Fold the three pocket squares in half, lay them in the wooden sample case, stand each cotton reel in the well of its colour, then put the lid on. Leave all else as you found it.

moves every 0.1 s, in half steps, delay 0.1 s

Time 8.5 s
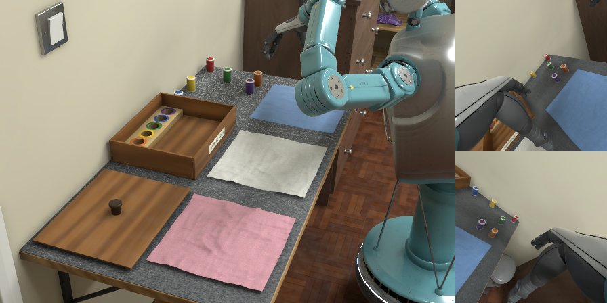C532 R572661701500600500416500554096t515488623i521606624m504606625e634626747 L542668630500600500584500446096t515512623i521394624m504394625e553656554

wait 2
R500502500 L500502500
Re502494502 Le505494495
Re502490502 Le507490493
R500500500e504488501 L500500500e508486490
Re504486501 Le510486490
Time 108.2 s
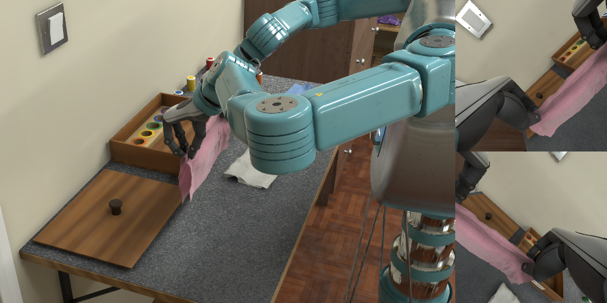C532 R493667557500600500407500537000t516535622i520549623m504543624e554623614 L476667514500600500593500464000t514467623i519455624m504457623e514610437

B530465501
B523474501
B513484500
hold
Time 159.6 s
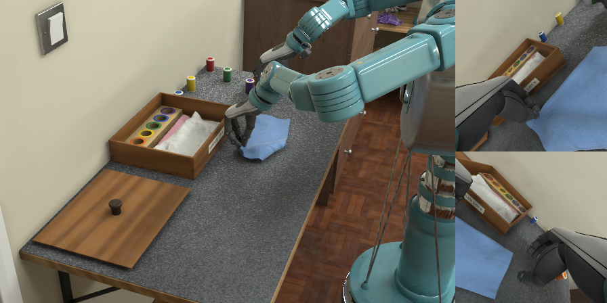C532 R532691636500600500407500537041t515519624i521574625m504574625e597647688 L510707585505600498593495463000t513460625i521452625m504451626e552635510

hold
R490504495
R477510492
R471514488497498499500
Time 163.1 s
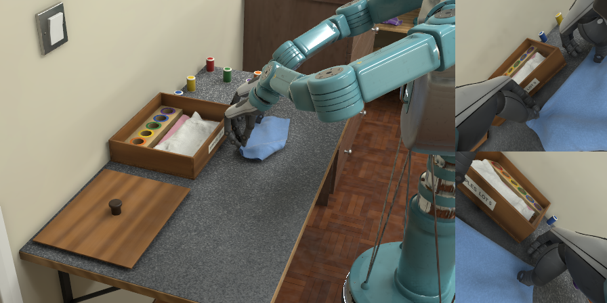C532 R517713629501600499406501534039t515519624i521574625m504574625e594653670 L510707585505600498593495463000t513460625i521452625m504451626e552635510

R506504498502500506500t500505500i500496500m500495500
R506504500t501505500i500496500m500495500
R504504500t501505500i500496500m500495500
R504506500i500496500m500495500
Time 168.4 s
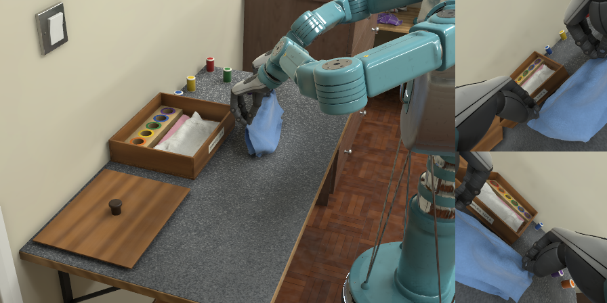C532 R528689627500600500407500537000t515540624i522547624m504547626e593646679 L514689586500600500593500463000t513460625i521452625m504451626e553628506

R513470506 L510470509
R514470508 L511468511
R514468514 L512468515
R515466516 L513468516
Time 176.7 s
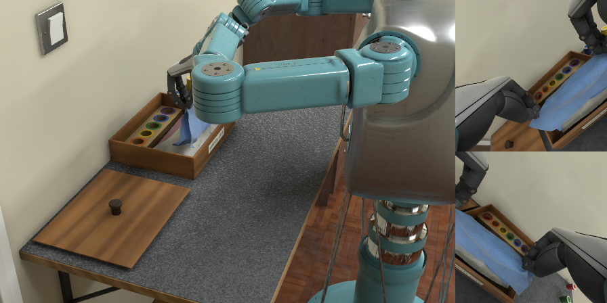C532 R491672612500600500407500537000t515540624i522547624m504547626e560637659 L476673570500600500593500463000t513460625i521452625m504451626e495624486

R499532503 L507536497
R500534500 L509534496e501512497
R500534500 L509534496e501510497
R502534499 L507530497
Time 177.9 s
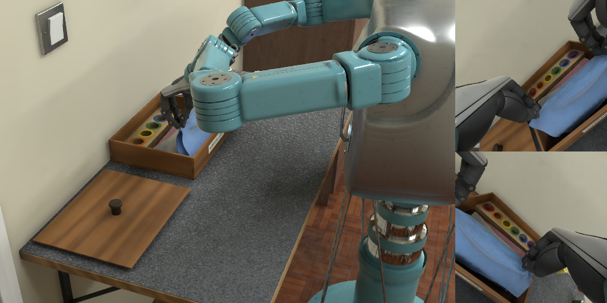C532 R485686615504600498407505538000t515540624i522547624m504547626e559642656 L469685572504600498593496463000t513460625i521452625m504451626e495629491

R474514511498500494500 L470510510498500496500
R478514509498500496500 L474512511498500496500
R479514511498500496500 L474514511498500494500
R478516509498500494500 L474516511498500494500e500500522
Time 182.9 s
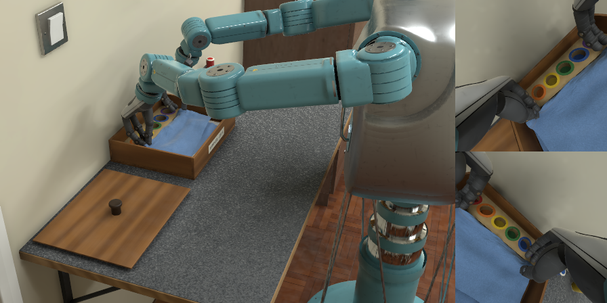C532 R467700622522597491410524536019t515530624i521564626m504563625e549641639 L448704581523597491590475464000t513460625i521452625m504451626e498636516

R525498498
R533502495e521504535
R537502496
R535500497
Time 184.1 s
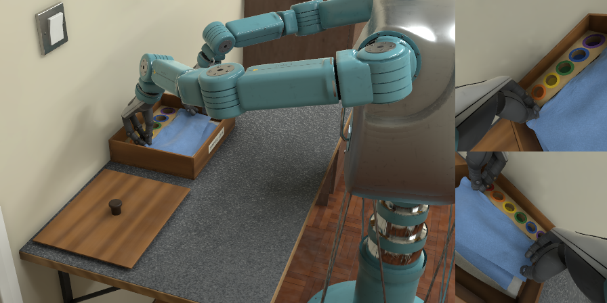C532 R481703621523597491410524536019t515530624i521563626m504563625e557646651 L448704581523597491590475464000t513460625i521452625m504451626e498636516

hold
R500504500
R500508500
R500512500
R500512500500498500500
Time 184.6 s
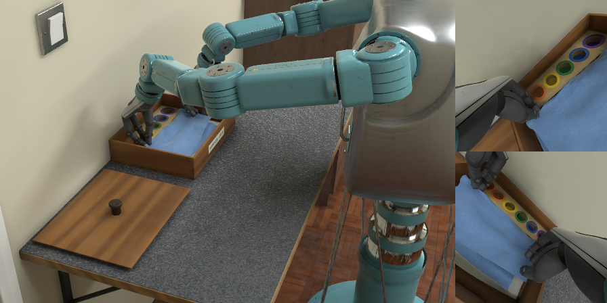C532 R481704621523597491410524536019t515530624i521563626m504563625e557647650 L448704581523597491590475464000t513460625i521452625m504451626e498636516

R500512500
R500512500
R502512499
R502510499
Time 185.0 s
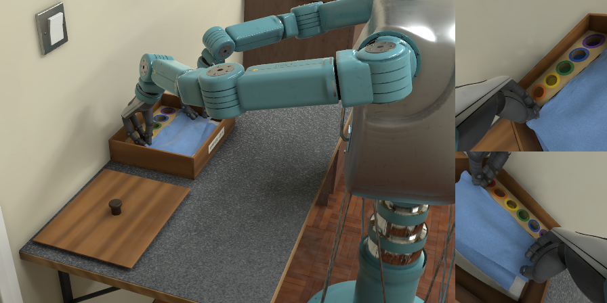C532 R481707621523597491410525535019t515530624i521563626m504563625e558648650 L448704581523597491590475464000t513460625i521452625m504451626e498636516

R502508499
R501504497
R502502495
R505502491
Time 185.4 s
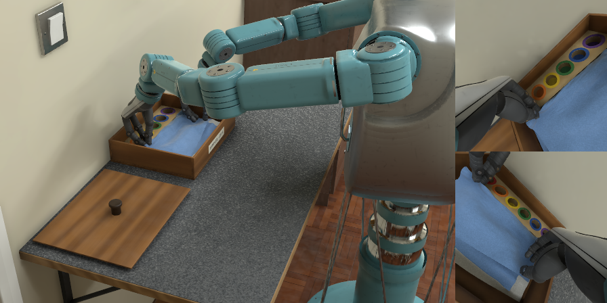C532 R481708620523597491410524536019t515530624i521563626m504563625e558649650 L448704581523597491590475464000t513460625i521452625m504451626e498636516

R506502489
R506502489
R506500489
R506500487
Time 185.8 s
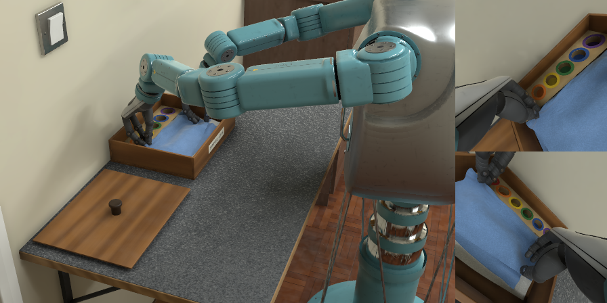C532 R483709618523597491410524536019t515530624i521563626m504563625e558649649 L448704581523597491590475464000t513460625i521452625m504451626e498636516

R504500490
R505500491
R502500495
hold
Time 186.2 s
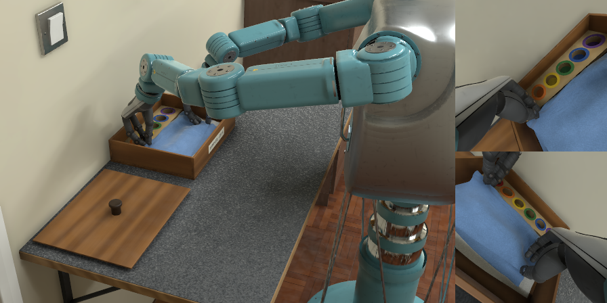C532 R484709616523597491410524536019t515530624i521563626m504563625e558650649 L448704581523597491590475464000t513460625i521452625m504451626e498636516

hold
R501500497
R502500495
R503500492499500498500
R505502491
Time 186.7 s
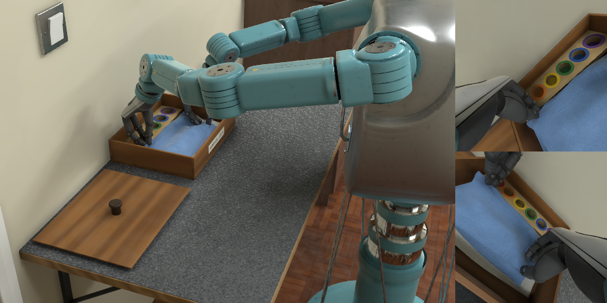C532 R484709615523597491410525535019t515530624i521563626m504563625e558650649 L448704581523597491590475464000t513460625i521452625m504451626e498636516

R505502491
R504502490500502500500
R504500490
R505500491
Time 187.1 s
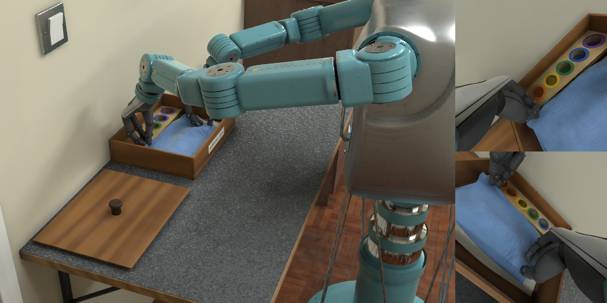C532 R485709613523597491410525536019t515530624i521563626m504563625e558650648 L448704581523597491590475464000t513460625i521452625m504451626e498636516

R504502494
R504502494
R502500495
hold
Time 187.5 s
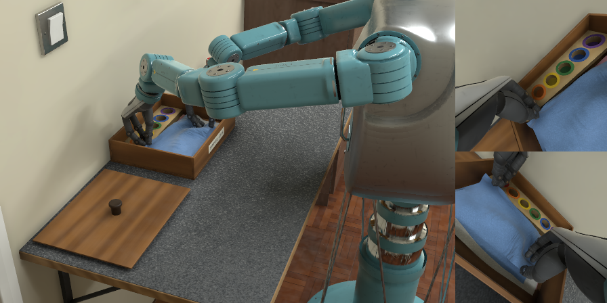C532 R486709612523597491410525536019t515530624i521564626m504563625e558651648 L448704581523597491590475464000t513460625i521452625m504451626e498636516

hold
hold
R500494500 Lt504482493i499511496m501505497
R498486501 L502502499t503493496i500501499m501497498
R499482503 Lt502506499i500489501m500488500
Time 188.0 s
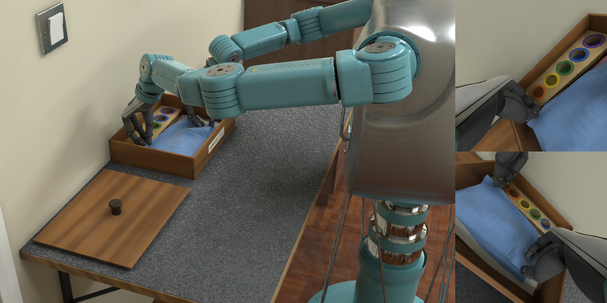C532 R486708612523597491410525536019t515530624i521563626m504563625e558650648 L449704581523597491590475464000t513458624i521452625m504449626e498636516

R499484503e499486507 L502502499t502512500i501486501m500488500
R500484500 L502502499t501513501i500486501m500489500
R500482500 L504502498t500508501i500492500m500495500
R500484500 L504502498t500502500
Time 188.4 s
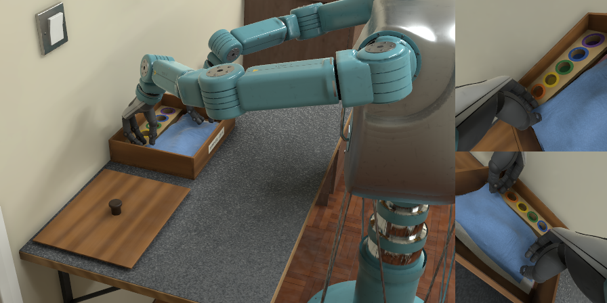C532 R486704612523597491410525536019t515530624i521563626m504563625e557648649 L449704580523597491590475464017t515470624i521437626m504437625e498637515

R499484503
R499484503 L502502499
R499484503
R498490501
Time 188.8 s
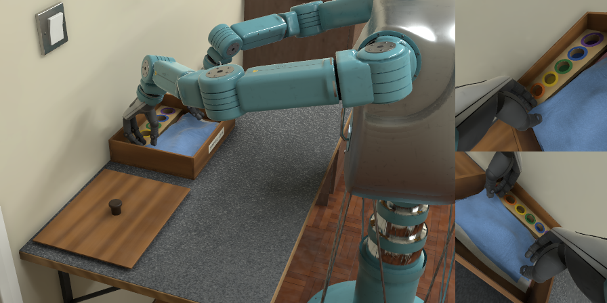C532 R485701612523597491410525536019t515530624i521563626m504563625e557646650 L449704580523597491590475464018t515469624i521436625m504436625e498637515

hold
hold
hold
R503484501502500506500t500494501i500506500m500506501 L502486499501498502500
R503466501504500509500t500489500i500511499m500511500 L502472499
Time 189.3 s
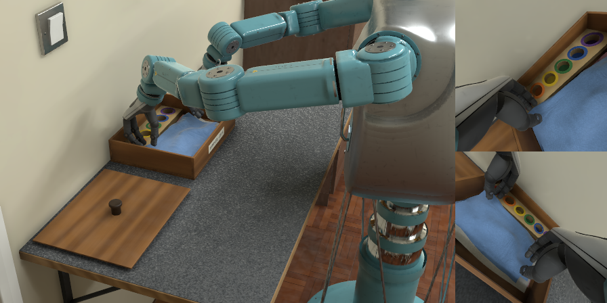C532 R485700612523597491410525536019t515530624i521564626m504563625e557646651 L450704580523597491590475464018t515469624i521436625m504436625e498636514

R504456505505500511500i500510500m500510500 L502464499502500504500
R505458507505500511500 L502464499502500504500
R505462511505500513500t500498500 L503462497502500506500
R508470514505502513500 L503464492502502506500
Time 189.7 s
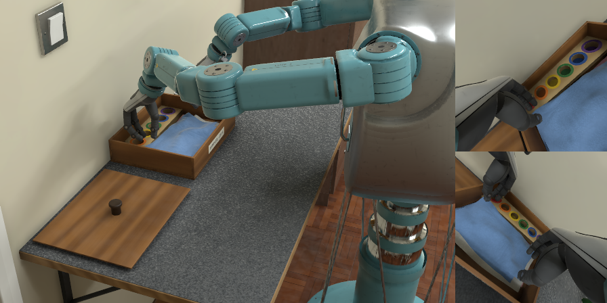C532 R486691614514599494408516537040t515520624i521574626m504574625e559643655 L450697580520598492591478464018t515469624i521436625m504436625e497633510

R512474525505506513500 L507464484503504507500e491478463
R515476533505508513500 L510462477506508509500e492476447
R518478544506514515500 L512464467506510510500
R522482554506518515500e535492538 L513468458506512510500
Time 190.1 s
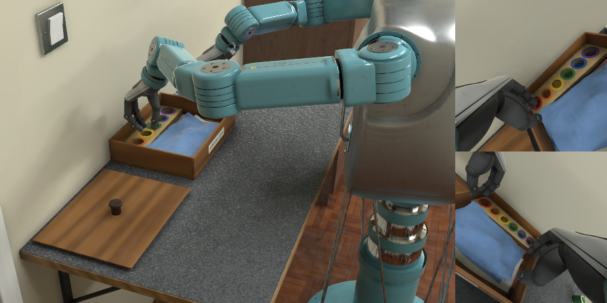C532 R488685621502600498410503543040t515519624i521574626m504574625e564642661 L452688575512599495590487459018t515469624i521436625m504436625e495629500

R526484563505520513500 L516472455506514510500
R528484569505522513500 L516476455506514510500
R529486570503524514500 L517482456504514509500
R529488570503524514500 L517488456503514507500
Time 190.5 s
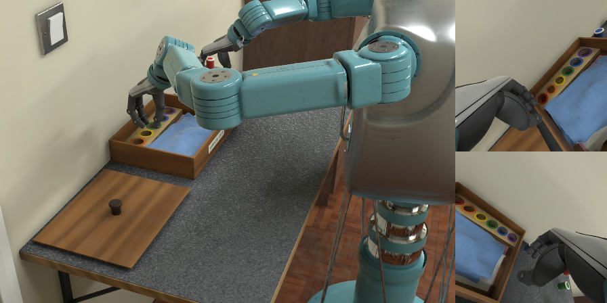C532 R493682633493600502417493555040t515519624i521574626m504574625e573642669 L454683567505600498587495451018t515469624i521436625m504436625e496627484

R526492569505524513500 L515490457503514507500
R525496567505522513500e541494527 L515492457502514506500
R522496565503520512500 L517492456502514506500
R519496563501518513500 L517494456502516506500
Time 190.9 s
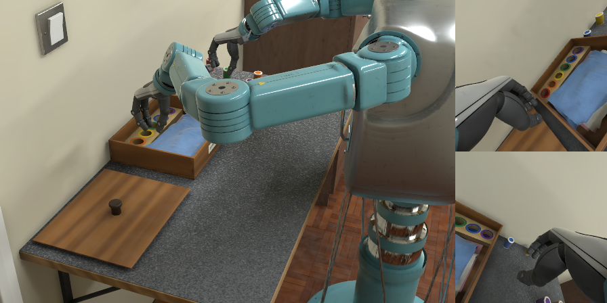C532 R498680648484598506429484568040t515519624i521574626m504574625e583641675 L457681558499600500581501442018t515469624i521436625m504436625e500627472

R519496563500518511500 L517494456502516506500
R518498562502518510500 L517496456502516506500
R516498560502516510500 L516496459502516506500
R515500559500516511500 L516496459502514504500
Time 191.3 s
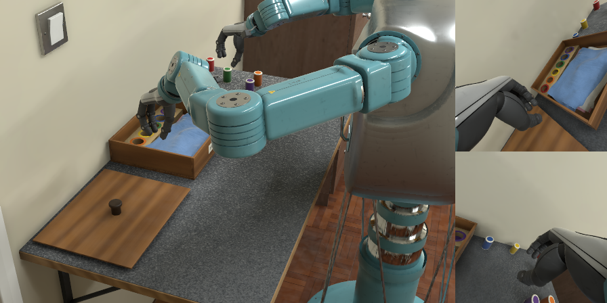C532 R502680662477597509440478577040t515519624i521574626m504574625e591641679 L461680549494600502574506432018t515469624i521436625m504436625e505626460

R514500557499516509500 L516496459500514504500
R515500554499514509500e531490511 L515498462500514504500
R514500550499512509500e528488510 L514500464501514502500
R512498547499512507500 L512500467500512500500
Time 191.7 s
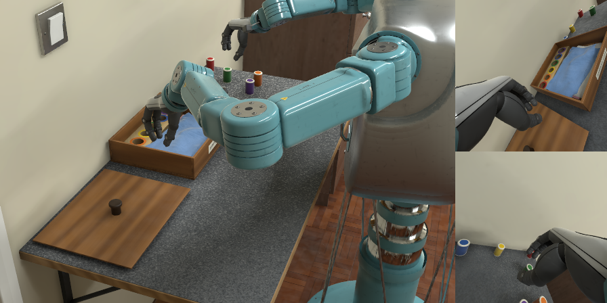C532 R505679674471595512450475583040t515519624i521574626m504574625e598639681 L464679540491600503566508425018t515469624i521436625m504436625e511625452

R510500541498510505500 L512500471498510501500
R507500534498508505500 L510500477499510503500
R505500522500506504500 L505500485
hold
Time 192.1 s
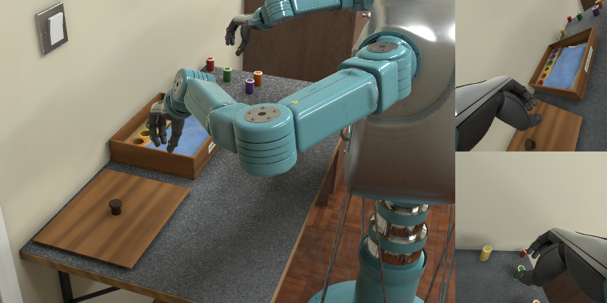C532 R507679682468594512457474586040t515519624i521574626m504574625e602639682 L466679535490599504560509420018t515469624i521436625m504436625e515624447

hold
hold
B500504500
B500516500
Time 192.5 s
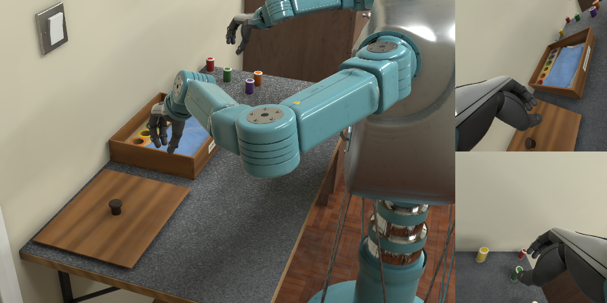C532 R507679682467594513458474587040t515519624i521574626m504574625e601639681 L466679534490599504560509420018t515469624i521436625m504436625e514624447

B500529500
B500534501
B500529501
B500514500
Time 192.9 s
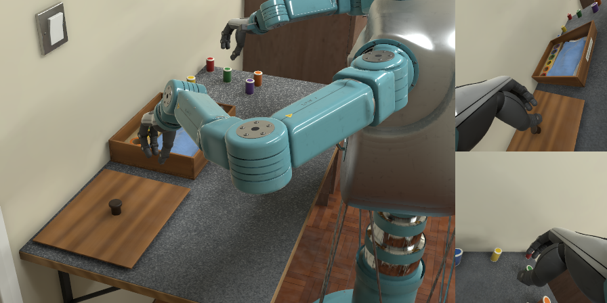C532 R501679669468594513457473586040t515519624i521574626m504574625e596639669 L461679521490599504560509421018t515469624i521436625m504436625e510624435

hold
hold
hold
hold
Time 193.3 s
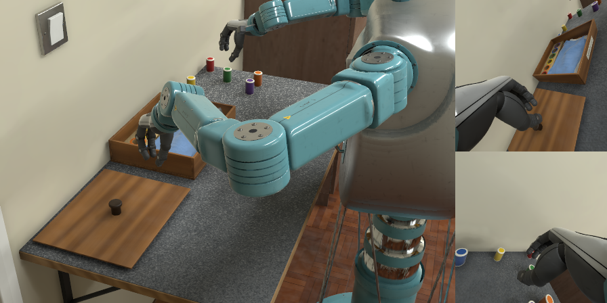C532 R502679669468594513457473587040t515519624i521574626m504574625e596639669 L461679521490599504560509420018t515469624i521436625m504436625e509624434

hold
hold
hold
hold
